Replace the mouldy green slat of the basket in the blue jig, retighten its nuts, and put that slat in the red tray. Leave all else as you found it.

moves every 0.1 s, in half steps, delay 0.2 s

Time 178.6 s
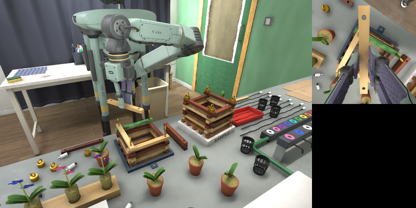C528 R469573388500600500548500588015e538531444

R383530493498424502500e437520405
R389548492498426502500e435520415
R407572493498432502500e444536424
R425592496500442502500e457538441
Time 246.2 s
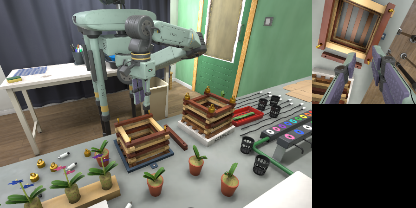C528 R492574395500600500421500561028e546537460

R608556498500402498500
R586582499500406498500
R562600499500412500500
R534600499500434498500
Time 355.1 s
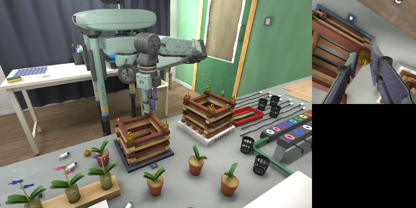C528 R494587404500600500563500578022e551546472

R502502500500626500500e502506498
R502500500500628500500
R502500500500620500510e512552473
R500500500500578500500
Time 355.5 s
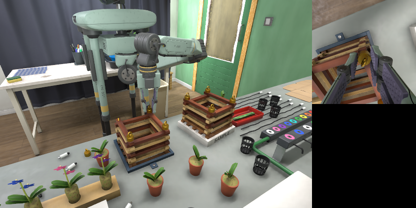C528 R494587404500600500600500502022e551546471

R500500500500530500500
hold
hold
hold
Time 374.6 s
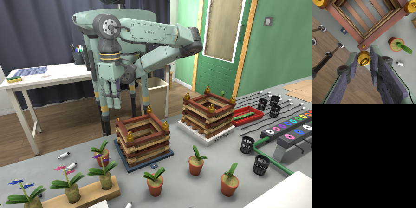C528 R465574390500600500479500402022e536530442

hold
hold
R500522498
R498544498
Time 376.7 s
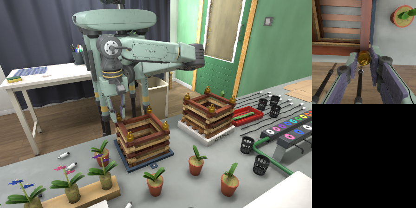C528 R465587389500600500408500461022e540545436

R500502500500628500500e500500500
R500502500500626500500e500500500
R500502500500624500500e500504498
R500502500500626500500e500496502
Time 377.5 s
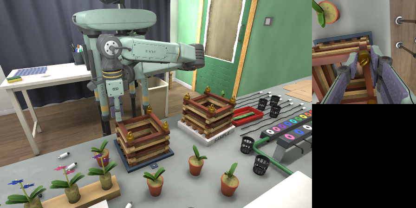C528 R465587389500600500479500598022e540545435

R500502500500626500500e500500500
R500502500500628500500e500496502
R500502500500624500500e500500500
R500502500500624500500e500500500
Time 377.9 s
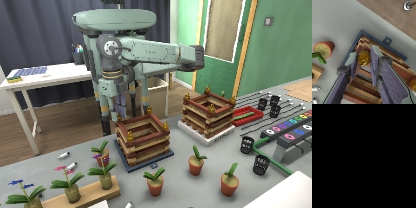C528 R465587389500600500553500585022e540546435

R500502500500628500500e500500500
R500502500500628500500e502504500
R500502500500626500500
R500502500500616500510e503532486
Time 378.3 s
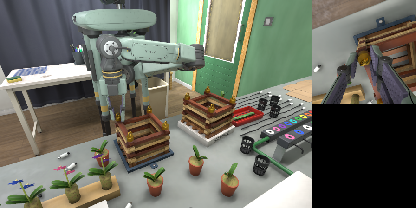C528 R465587389500600500600500502022e540545435

R500502500500578502500
R500500500500532500500e502500502
hold
hold
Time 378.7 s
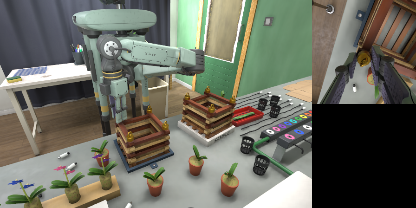C528 R465587389500600500574500433029e540550433

hold
R500500500500452500500
R500498500500404500500
R500498500500378500500
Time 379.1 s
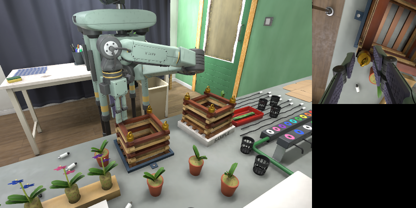C528 R465587389500600500572500431032e540549433

R500498500500376500500
R500500500500374500500e496462520
R500500500500378500500e497478512
R500500500500378500500e498492504
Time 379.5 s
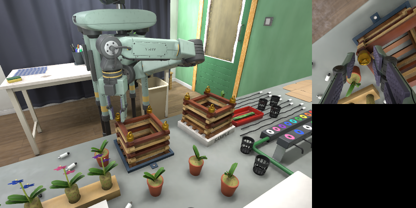C528 R465587389500600500600500499032e539539439

R502500498500376500500e502502502
R500500500500376500500e502506498
R500500500500376500500e500500500
R500500500500378500500e502502500
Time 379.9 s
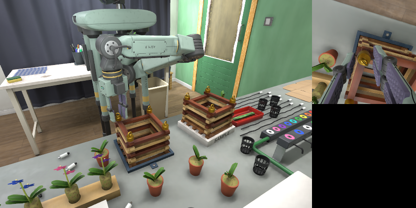C528 R465587389500600500566500575032e539536440

R500500500500378500500e502506498
R500500500500378500500e502502500
R500500500500378500500e500502500
R502500500500378500500e500496504
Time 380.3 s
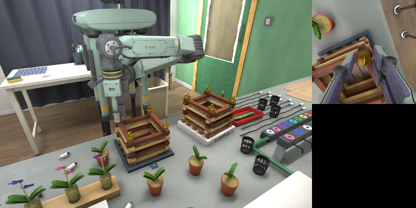C528 R465587389500600500485500599032e539537440

R502502500500374500500e498494506
R500500500500378500500e500498502
R500500500500376500500e502506498
R500500500500378500500e500500498
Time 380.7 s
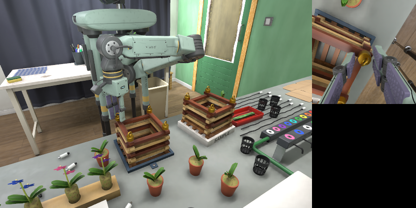C528 R465587389500600500421500561032e539536440

R500500500500376500500e500500500
R500500502500378500500e500506498
R500500502500376500500e500504498
R500500500502376500500e500498500
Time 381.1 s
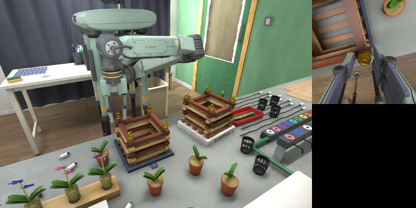C528 R465587389500600500405500469032e539537440

R498500500500376500500e498494500
R498500500500376500500e496488506
R500500500500386500486
R500500500500426500500
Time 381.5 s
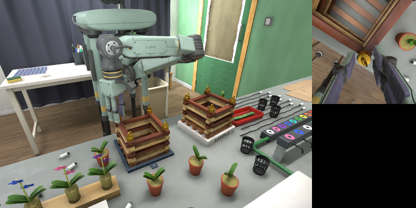C528 R465587389500600500463500407032e539537440

R500498500500478500500
R500500500500544500500e509530483
R500500500500594500500
R500500500500620500500
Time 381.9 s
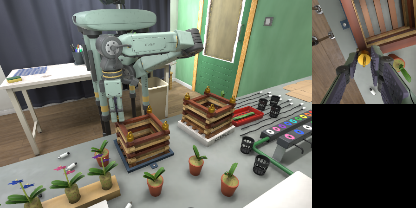C528 R465587390500600500515500401023e538532443

R500500500500626500500
R500500498500624500500e505536482
R500500498500624500500e501520490
R500500500500624500500e502508498
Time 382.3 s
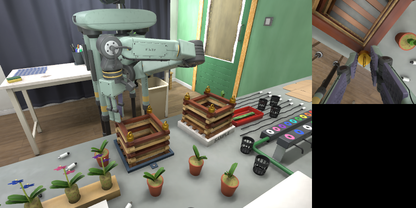C528 R465587390500600500443500418022e540543437

R500500500500624500500e500496502
R500500500500626500500e500502498
R500500500500626500500e502504500
R500500500500626500500e500498502
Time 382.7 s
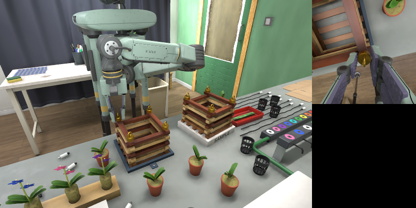C528 R465587389500600500400500491022e540545436

R500500500500626500500e500502498
R500500500500626500500e500500500
R500500500500626500500e500496502
R500500500500626500500e500498502
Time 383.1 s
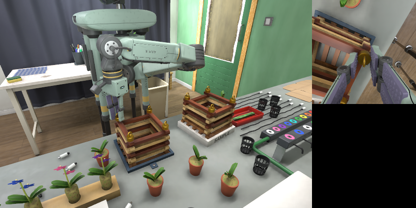C528 R465587389500600500430500571022e540546435

R500500500500624500500e500498502
R500500500500626500500e500500500
R500500500500626500500e500502498
R500500500500626500500e500498500
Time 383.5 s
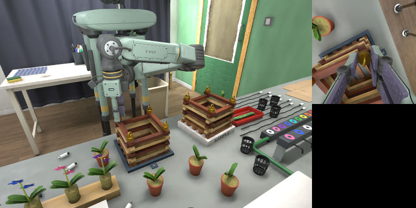C528 R465587389500600500510500600022e540545436

R500500500500626500500e500502498
R500500500500624500500e500504498
R500500500500626500500e500494504
R500500500500628500500e500500500
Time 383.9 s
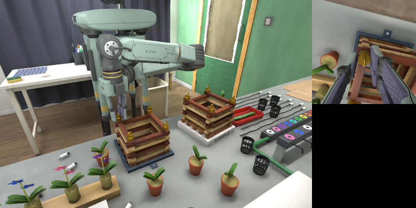C528 R465587389500600500583500555022e540545435

R500500500500626500500e502502500
R500500500500626500500
R500500500500618500510e503538482
R500500500500576500500
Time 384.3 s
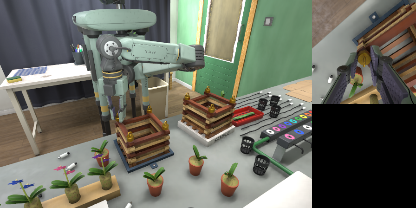C528 R465587389500600500596500471022e540546435

R500500500500530500500
hold
hold
hold
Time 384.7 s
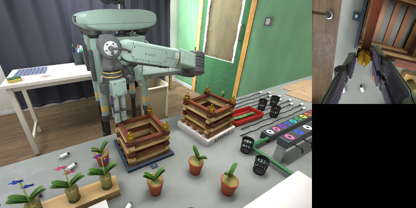C528 R465587389500600500565500424032e540551432

R500500500500452500500
R500500500500402500500
R500500500500376500500
R500500500500376500500e495436535
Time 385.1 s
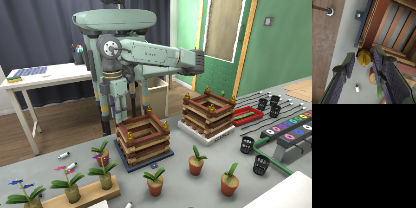C528 R465587389500600500573500431032e540550433

R500500500500376500500e494448529
R500500500500376500500e495470516
R500500498500376500500e500492506
R500500498500376500500e500496504
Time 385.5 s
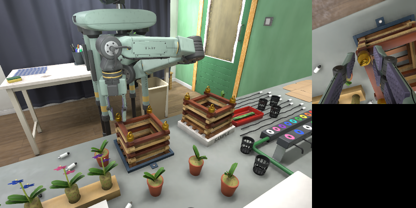C528 R465587390500600500597500524032e539538439

R500500500500374500500e500498502
R500500500500376500500e502504500
R502500500500374500500e502506498
R500500500500376500500e502500502
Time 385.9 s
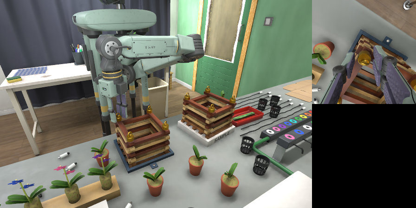C528 R465587389500600500554500584032e539536440

R500500500500374500500e502502500
R500500500500374500500e502504500
R500500500500376500500e500500502
R500500500500376500500e500500502
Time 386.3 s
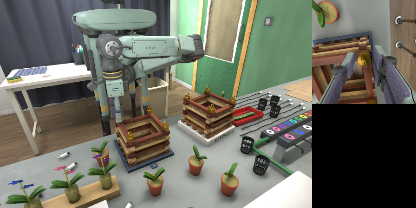C528 R465587389500600500468500595032e539537440

R500500500500376500500e502506498
R502500500500378500500e502504500
R500500500500376500500e498496500
R500500502502372500500e498494502
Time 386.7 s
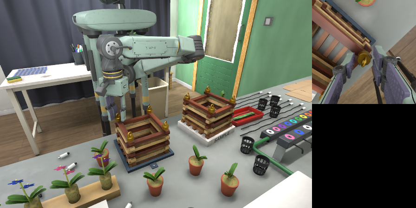C528 R465587389500600500404500527032e539537440

R500500502502374500500e498494502
R500500500500376500500e498498500
R500500500500376500500e500504498
R500500500500374500500e498500498
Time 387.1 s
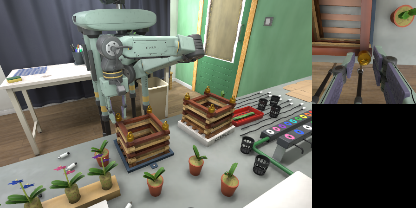C528 R465587389500600500418500443032e539537440

R500500500500374500500e498496500
R500500500500384500486
R500500500500422500500e495480510
R500500500502478500500
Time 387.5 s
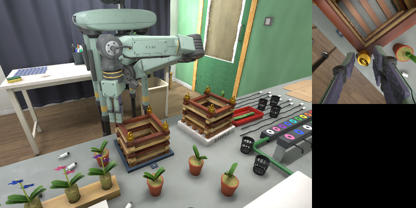C528 R465587389500600500492500400032e539536440

R498500500500544500500
R500500500500594500500
R500500500500618500500
R500500500500626500500
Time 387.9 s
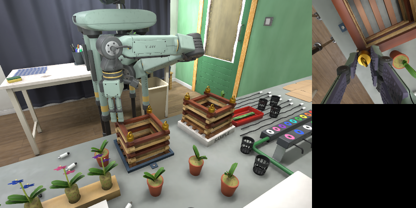C528 R465587390500600500494500400022e539535441

R500500500500624500500e505534484
R500500500500624500500e502510496
R500500500500626502500e502504500
R500500500500626502500e500500502
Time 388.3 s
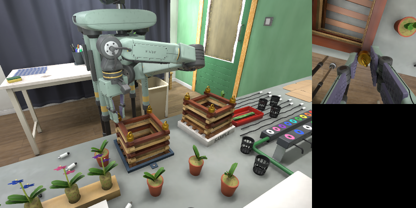C528 R465587389500600500419500441022e540545436

R500500500500626500500e500500500
R500500500500626500500e500504498
R500500500500626500500e500498500
R500500500500624500500e500502498
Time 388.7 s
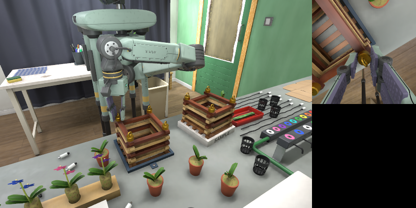C528 R465587389500600500403500525022e540545436

R500500500500628500500e502504500
R500500500500626500500e500494504
R500500500500628500500e500500500
R500500500500626500500e502502500
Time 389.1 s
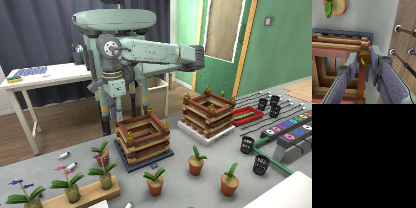C528 R465587389500600500457500590022e540546435

R500500500500624500500e500498502
R500500500500626500500e502504500
R500500500500626500500e500500500
R500500500500626500500e500496502
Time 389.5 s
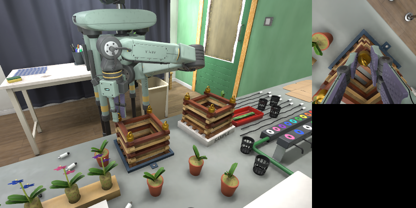C528 R465587389500600500543500590022e540545435

R500500500500624500500e500496502
R500500500500628500500e500498502
R500500500500626500500e500500500
R500500500500626500500e502506498
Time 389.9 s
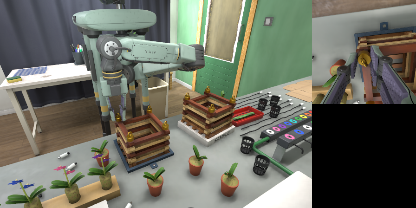C528 R465587389500600500597500524022e540545435

R500500500500626500500
R500500500500616500510
R500500500500578500500e501534484
hold
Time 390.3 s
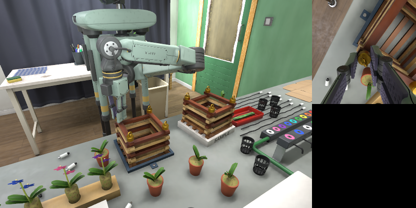C528 R465587390500600500581500441023e540548434

R500500500500506500500
hold
hold
hold
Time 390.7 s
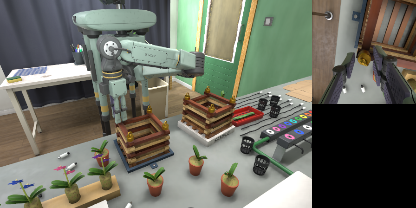C528 R465587389500600500564500423032e540552432

R500500500500450500500
R500500500500402500500
R500498500500374500500
R500500500500374500500e495434535
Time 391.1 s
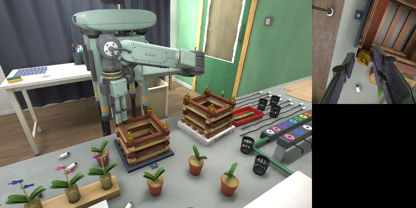C528 R465587389500600500579500438032e540551433

R500500500500374500500
R500500500500372500500e498466520
R500498500500374502500e500500502
R502500498500376502500e502506500
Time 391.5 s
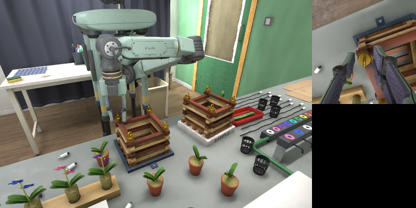C528 R465587389501600500597499523032e539538439

R502500498500374500500e500498502
R500500500500374500500e500498502
R500500500500374500500e498494502
R500500500500374500500e500498502
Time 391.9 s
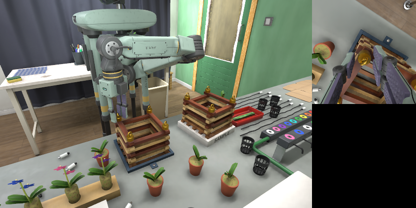C528 R465587389500600500545500589032e539537440

R500500500500374500500e500504498
R500500500500374500500e500502500
R502500500500374500500e500498502
R502500502500374500500e502506498
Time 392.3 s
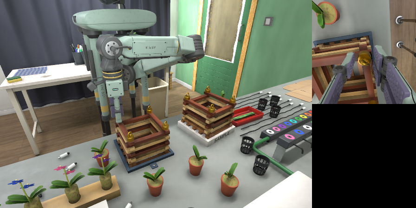C528 R465587389500600500460500591032e539537440

R500500502500374500500e502506498
R500500500500374500500e498498500
R500500500502374500500e500498500
R500500500500372500500e502504498
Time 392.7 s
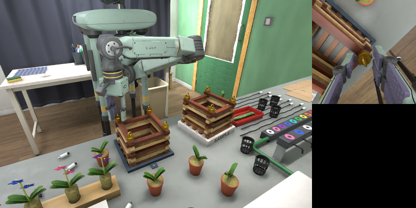C528 R465587389500600500404500527032e539538440

R500500500500374500500e500500500
R498500500500378500500e500500500
R500500500500372500500e498494502
R500500500500372500500e498490504
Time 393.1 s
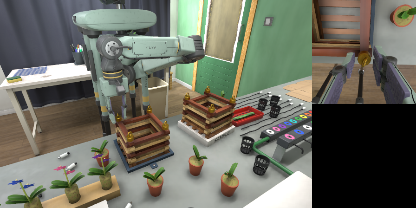C528 R465587389500600500418500443032e539537440

R500500500500374500500e498492504
R498500502500384500486e496488506
R500500500500424500500
R500500500500478500500
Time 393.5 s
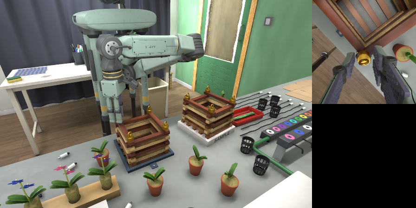C528 R465587389500600500492500400032e539536441

R500500500500544502500
R500500500500594502500
R500500500500618500500e509564465
R500500500500624500496e506556467
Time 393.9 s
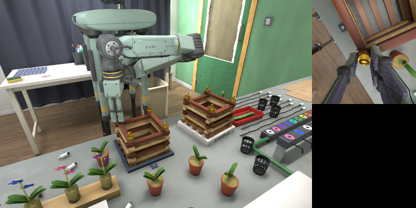C528 R465587390500600500503500400022e539536441

R500500500500624500500e503530484
R500500500500626500500e500500500
R500500500500626500500e500502498
R500500500500628500500e500500500
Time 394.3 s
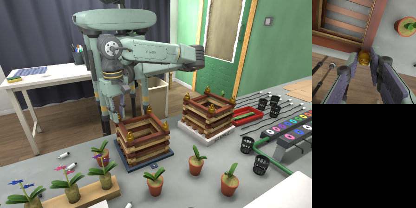C528 R465587389500600500420500440022e540546435

R500500500500628500500e500496502
R500500500500624500500e500494504
R500500500500626500500e502500502
R500500500500624500500e500500500
